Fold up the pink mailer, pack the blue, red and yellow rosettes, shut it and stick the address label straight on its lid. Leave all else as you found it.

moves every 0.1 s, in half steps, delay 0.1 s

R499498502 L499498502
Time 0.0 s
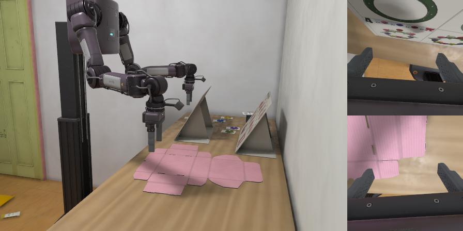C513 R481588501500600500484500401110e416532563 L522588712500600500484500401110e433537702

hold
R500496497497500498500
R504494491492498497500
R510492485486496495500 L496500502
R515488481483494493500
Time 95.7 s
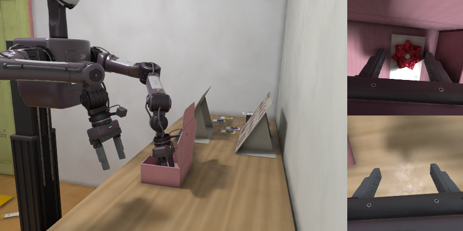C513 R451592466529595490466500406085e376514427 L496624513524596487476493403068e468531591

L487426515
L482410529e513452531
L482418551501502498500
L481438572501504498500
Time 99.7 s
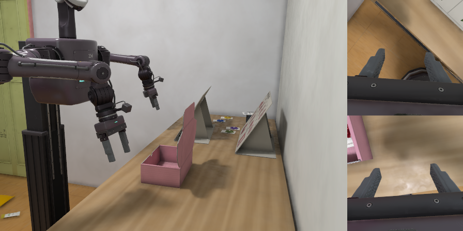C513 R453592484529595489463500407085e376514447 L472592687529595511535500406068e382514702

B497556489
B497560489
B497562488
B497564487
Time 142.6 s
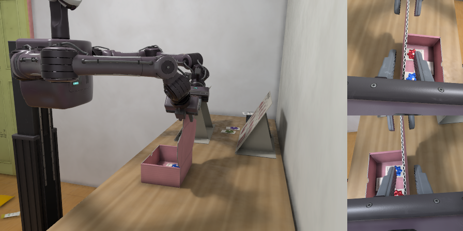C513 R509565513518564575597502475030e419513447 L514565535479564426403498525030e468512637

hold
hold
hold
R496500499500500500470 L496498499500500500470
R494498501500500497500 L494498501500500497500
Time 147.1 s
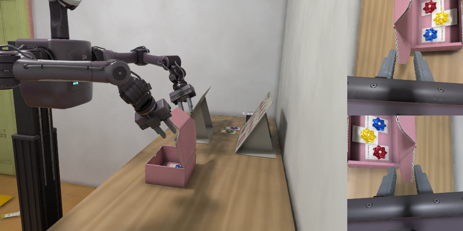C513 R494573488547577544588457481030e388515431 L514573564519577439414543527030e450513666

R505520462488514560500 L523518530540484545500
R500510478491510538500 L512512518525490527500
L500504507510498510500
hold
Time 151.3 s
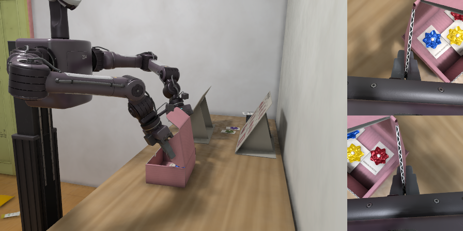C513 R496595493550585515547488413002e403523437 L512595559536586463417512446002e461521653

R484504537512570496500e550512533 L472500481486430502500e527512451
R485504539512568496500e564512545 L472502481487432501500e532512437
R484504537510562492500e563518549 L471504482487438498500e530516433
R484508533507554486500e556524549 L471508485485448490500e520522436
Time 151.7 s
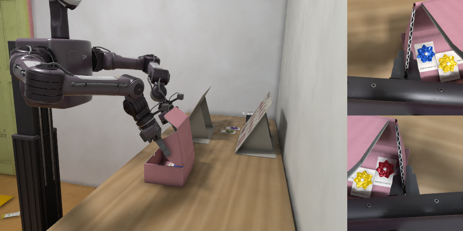C513 R493596500555583494495497400002e412526443 L507596555551583479456504410002e465524644

R484518523501530471500e523526526 L477516491486470475500e507526469
R483524515493508461500e488532496 L481522496487492462500e493534507
R483524507489498463500e479514485 L481522499492502463500e491518520
R485522507489496470500 L486520500493504468500e499482512
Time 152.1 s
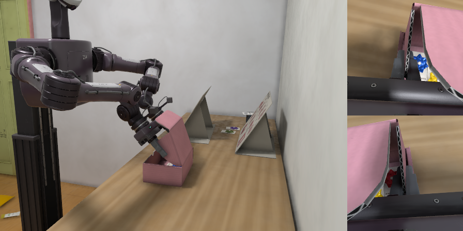C513 R490599504569570480469503405002e417532448 L502599554570570485481498402002e467529637

R491516503490496479500e512456501 L490514500497506476500e509462494
R496510502495496489500e510472502 L494508501499504487500e508474491
L497502500
hold
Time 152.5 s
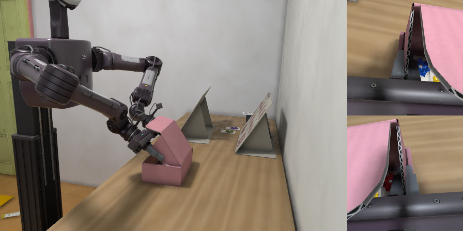C513 R488602505580556478471503404002e417526447 L501602554581556481479498402002e467525638

hold
L497500498500502500540
L494498498502502501540
L485496504502504504540
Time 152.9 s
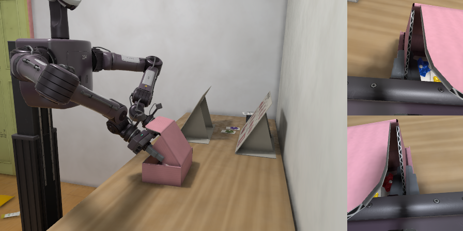C513 R488602505580555478471503404002e417526447 L501602554581555481478498402002e467525638

L472492512503510507540
L455482537506522516540
L444470563511532527540
L456460574514528536540
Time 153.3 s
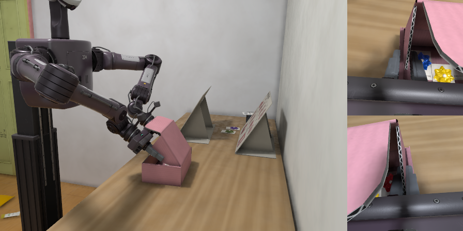C513 R488602505580556479472503404002e417525446 L495601558576561477471500404023e465521645

L476454573517526541532
R502504494497502500500 L498442559522536535500
L511432537522552525500
L516422511519564518500
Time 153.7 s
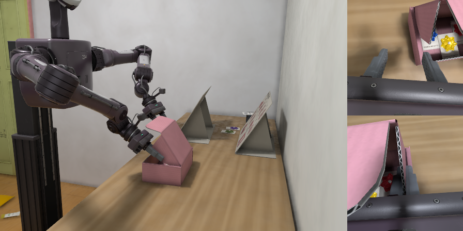C513 R488602505580556478472502404002e417526447 L490591573551581471449501414066e451510665

L518416491517568517500
L513420475517568514500
L506434460518568510500
L499452446522568503500e552446422
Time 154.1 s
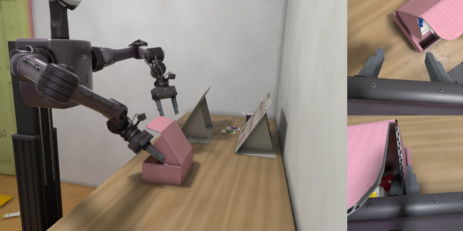C513 R488602505580556478472502404002e417526447 L493574572523590463414502449070e449503666

L494466432524568497500e555442404
L489478422522568496500e551450392
L486488415521564495500e543458382
L486498408515544496500e535470383
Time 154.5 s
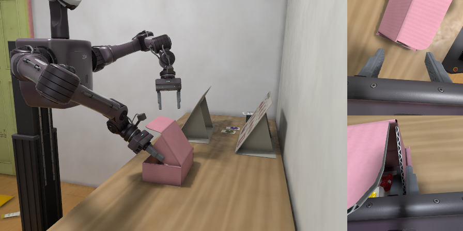C513 R488602505580556478472502404002e417526447 L492566558506596472400506500070e460492646

L486506400508524499500e529486389
L485518399503510500500e523502397
L486528408e517512412
L492532445498500499500
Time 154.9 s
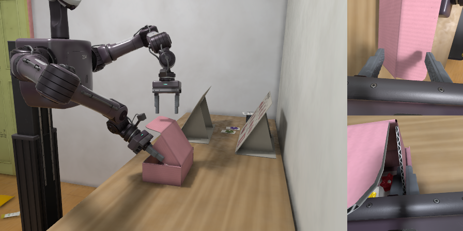C513 R488602505580555478472502404002e417526447 L490568537501598479403506523070e466488622

L494532484
L498520503
hold
hold
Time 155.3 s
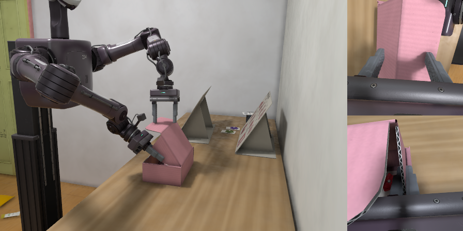C513 R488602505580555478472502404002e417526447 L489574529501598478403506524070e468491615

hold
R498502499502500501540
R496500499502500501540
R490500500500498503540
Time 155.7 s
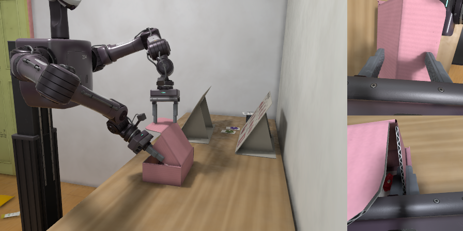C513 R488602505580555478472502404002e417526447 L489574530501598478403507523070e468491615

R478496500501494506540
R451484490501482513540
R424474479501472523540
R426472463503474534534e411446446
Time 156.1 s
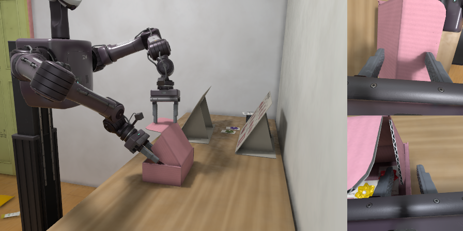C513 R483601504578560483479501402047e413522443 L489574530501598478403506523070e468491616

R443476446503478541500e407460455
R473484437499470536500e404472463
R503490439499456526500e415482472
R531496448499444516500
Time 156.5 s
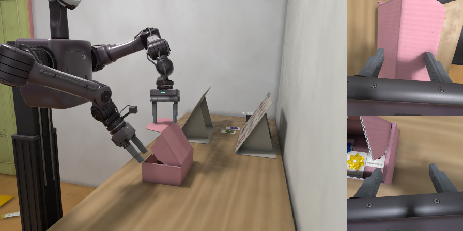C513 R471596493562578499500499400081e392512432 L489574530501598478403507523070e468491616

R549502458497436508500
R556508466498432503500
R559510471498432503500 L498500503
R563514480497432505500 L495504504
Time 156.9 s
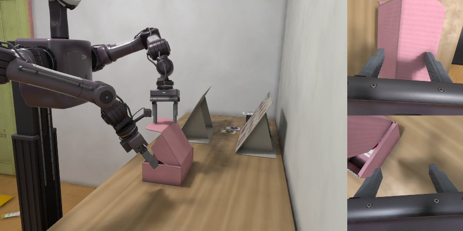C513 R481597483550583524544499410081e385511430 L489574529501598478403507524070e468491616

R567518491497434505500e605484542 L492508504
R574522505497446500500 L492508504
R586524516495456497500 L492508504
R589534530493460495500 L491508506
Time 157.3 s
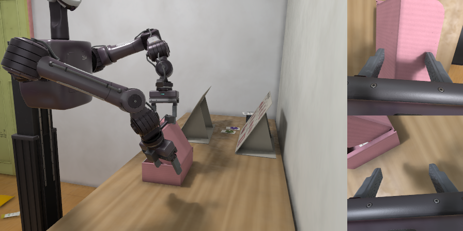C513 R496601480532585542581499441081e405509438 L488575530501598478403506524070e468492616

R592536542493462495500 L489510505
R583534555493466495500 L491510506
R571530569493470495500 L492508504
R557526583495484497500 L492506504
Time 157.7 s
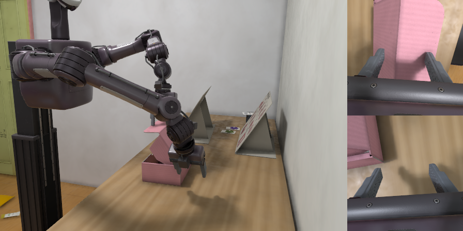C513 R516609488521586547595495468081e429516458 L486577530501598478403506523070e468493617

R545520597500496497500
R532518605
R523518604
R502516574 L499500502
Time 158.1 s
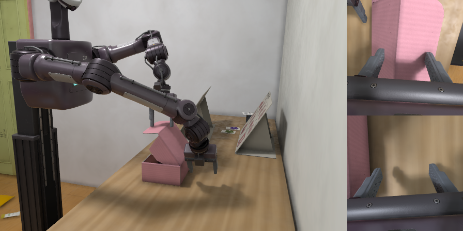C513 R527615509518586547597493476081e439524477 L486578530501598478403507523070e468493617

R484512537
R484504509
hold
R496498499
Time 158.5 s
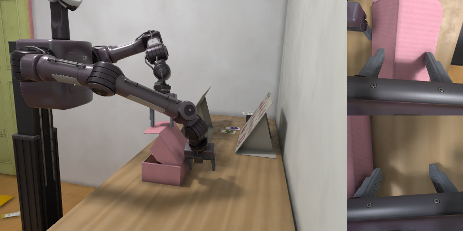C513 R527618520518586547597493475081e440526481 L486578531501598478403507523070e468493617

L497500500
hold
hold
R494498498
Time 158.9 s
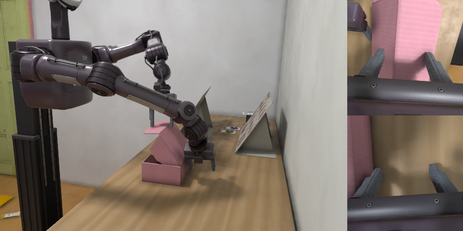C513 R527618520518586547597493475081e440526481 L486578531501598478403507523070e468493617

hold
hold
hold
L497516500e506502492
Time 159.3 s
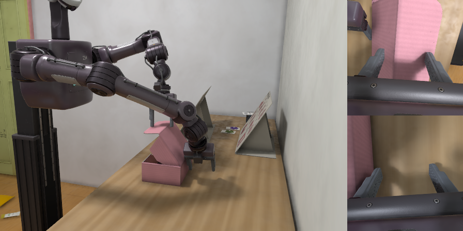C513 R526618519518586547597493475081e440526481 L486578531501598478403507523070e468493617

L497532500
L497542500
L499544502
L506540499
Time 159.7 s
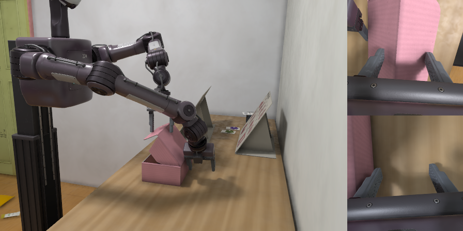C513 R526618519518586547597493475081e440525481 L485585531501598478403506523070e470495616

L515538496500500497500
L515538496499500494500
L514540498499498492500
L504540501496496485500
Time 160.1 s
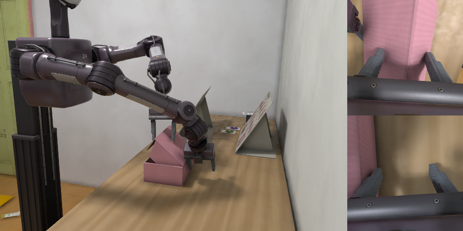C513 R527618519519586547597493475080e440525482 L488593530503597478403508523070e471500614

L498538503494494474500
L491534506493494468500e502512504
L488528506492494473500
L479522502498498496500
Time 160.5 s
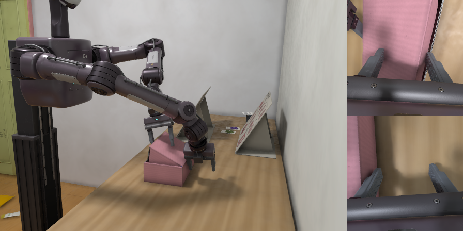C513 R526618519518586547597493475080e440525482 L487601530522594474406527519070e471503616

L470520501505502518500
L474522502508506530500
L486520502509508533500
L493516503506506526500
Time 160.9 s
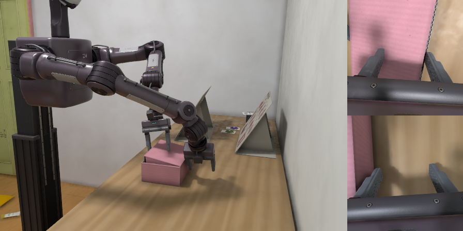C513 R526618519518586547597493475081e440525482 L483605531510597476404515522070e472506615

L496512499502502514500
L497508500501500506500
hold
hold
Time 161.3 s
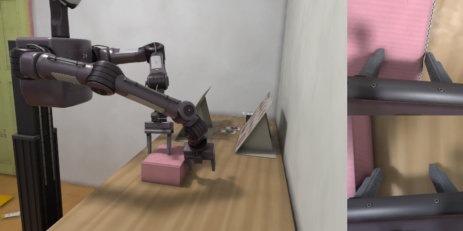C513 R526618520518586547597493475081e440525482 L483607531501598478403506524069e472508613

hold
R495482479500500500460 L498472523498500499470
R494462457500500500460 L502444550495498494500e491466569
R488450450500500500460 L507442573486494485500e480468606
R480450455 L508462593479492478500e466490637
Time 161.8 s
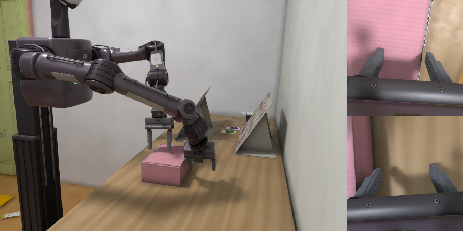C513 R526614514518586547597493475081e439522478 L483602536503597476403509523070e471504621

R479452456500500500460 L509478609477490474500e447508653
R479456456500500500460 L511486617477490474500e423522656
R475462456500500500460 L509490616478490475500
R472466456500500500462 L510488612480490476500
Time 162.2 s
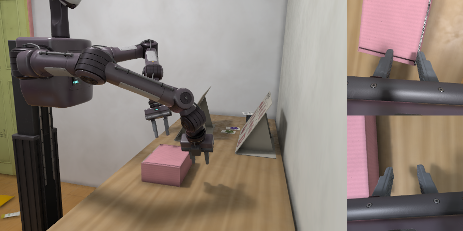C513 R523604505518586547597493475038e435514468 L486596559522590462405529513039e459504654

R471470458497502500500 L511488607480490476500e362546618
R468474458495502504500 L509490606480490476500
R464476458494502505500 L509490606480492476500
R459482454494504505500 L509488613480492476500e330544545
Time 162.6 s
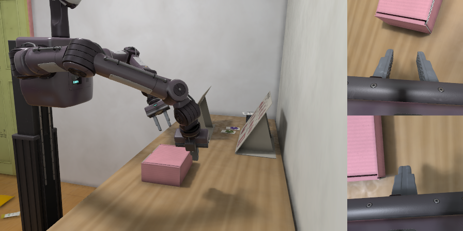C513 R517597495518587545596493474000e430508460 L488593583541577451412547500039e427515681

R455484452494506505500 L508482618482490477500
R452488450493506507500 L503478622489488480500
R451488449493504507500 L499470621502490487500
R451490449491504506500 L491466621517490500500e420498488
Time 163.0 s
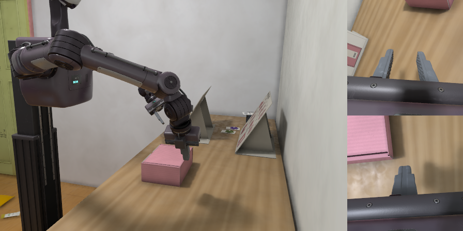C513 R508594485516590540596496471000e423503453 L490590608556562445421560487039e391522687

R451490451491504506500e468492473 L487462620529490508500e445496488
R451490451493504507500e468502473 L484458621533488508500e462492488
R449490450493506507500e468502473 L483456619533488508500e472486495
R449488450491506506500 L481454621534488511500e485480497
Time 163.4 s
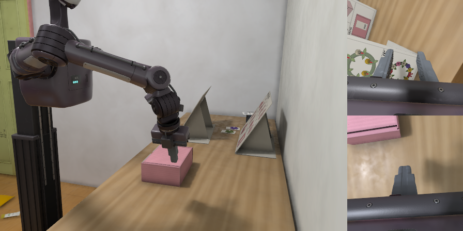C513 R497592474513593534595498468000e415501446 L488582635558572462421560492039e376521684

R457490460 L485462599528490509500e499484502
R478496480496502502500 L493480549
R493498495499500502500 L499494512
hold
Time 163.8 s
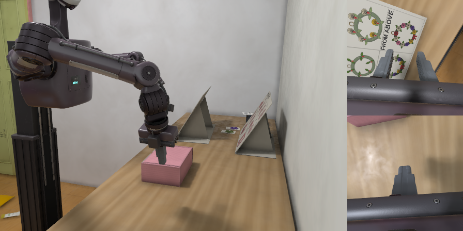C513 R489590466512595529594499465000e408500442 L484574655556580479418557498039e372518683

R500500500
hold
hold
hold
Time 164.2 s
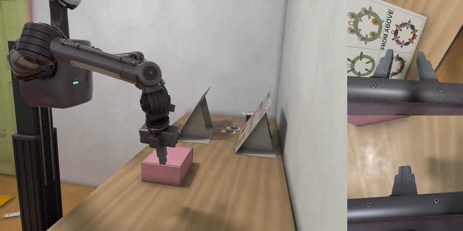C513 R489590466511595529594500465000e409500442 L485575655556580479418557498039e372518683

L498498496
hold
hold
hold
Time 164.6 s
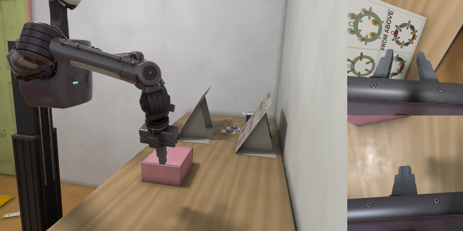C513 R489590466511595529594500465000e409500442 L485575655556580479418557498039e372518683

hold
B500503499
B499509498
B499516496
L498500506500500500500 B498523494
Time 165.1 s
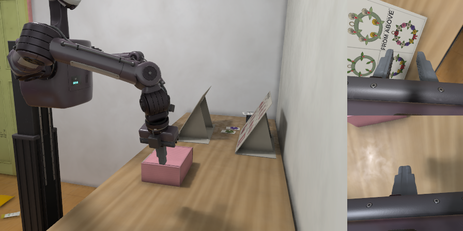C513 R489590467511595529594500465000e409500444 L485574655556580479418557498039e373518685

B497529492
B497535490
B497541488
B497546487
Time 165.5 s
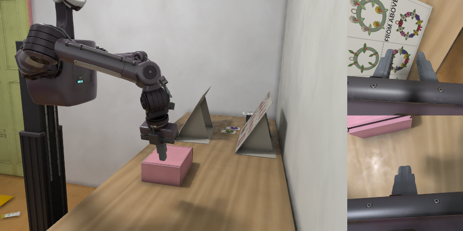C513 R489590476512595529593500463000e408500455 L490574665555580478418557500039e378518697

B496550486
B496553485
B496557484
B496560483
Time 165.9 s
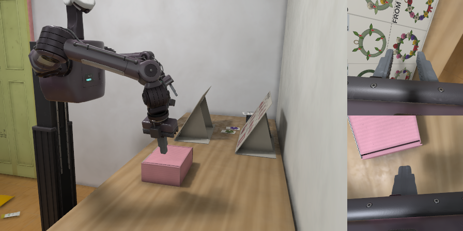C513 R489590493513595528591500459000e408500474 L498574681554580476418557504039e388518718

B495562483
B495564482
B495564482
B496564482
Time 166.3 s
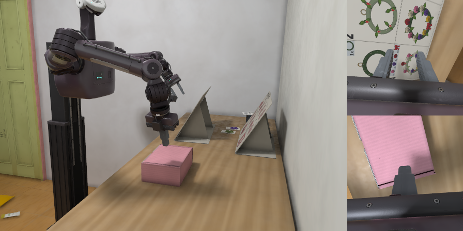C513 R491590513514595528589500454000e408500499 L509574701553580473418557508039e401518743

B496563483
B495562483
B495560483
B496556484
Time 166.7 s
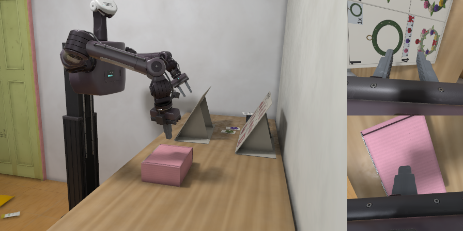C513 R494590534516595527586500449000e410500525 L522575721551580470419557512039e417518768

B496553485
B496549486
B497544488
L497498498 B497538489
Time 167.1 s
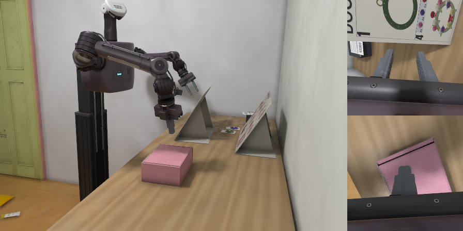C513 R496590552517595526584500445000e413500546 L534575737550580467419557516039e431518789

B497533491
B498527492
B499521494
B499514496
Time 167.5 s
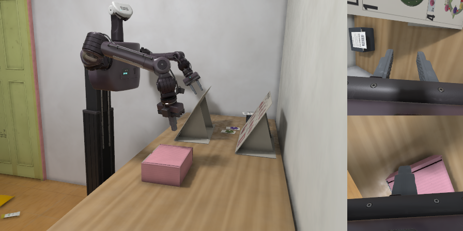C513 R499590563518595525582500443000e415500559 L542575746549580466420557518039e440518802

B499507498
hold
hold
hold
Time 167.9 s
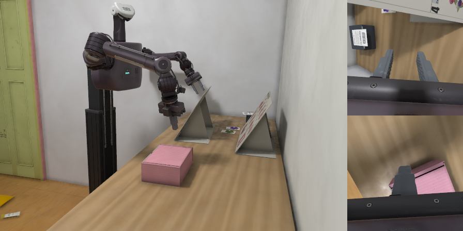C513 R499590566518595525582500442000e415500563 L544575749549580466420557519039e443518805

hold
hold
hold
hold
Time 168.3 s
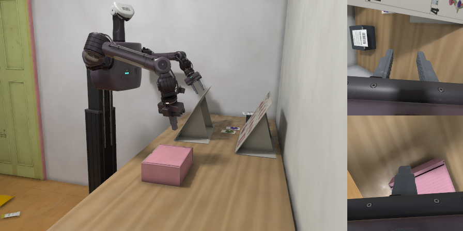C513 R499590565518595525582500442000e415500563 L544574749549580466420557519039e443518805

hold
hold
L542510488493502493500
L589520477487506484500
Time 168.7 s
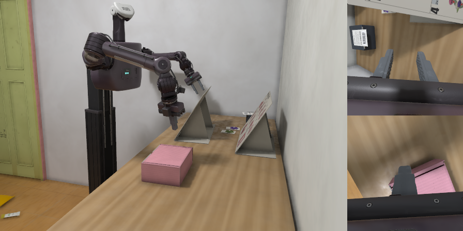C513 R499590565518595525582500442000e415500563 L545575748549580465420557519039e443518805

L609526473484506481500
L609524473484506481500e579512492
L606522474483506479500e584512488
L603520474483506479500e583504482
